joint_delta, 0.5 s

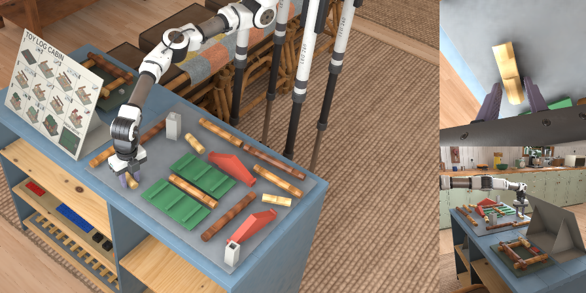R joints 15 89 -108 43 -76 78 125, 923 68 28, -2 1 -100, -99 15 2, 38. Torso joints 650. Base. Camera 1653 1036 1360, -55 -46 -70, -67 74 5

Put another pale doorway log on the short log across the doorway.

R499496499497499497498462 B500500500
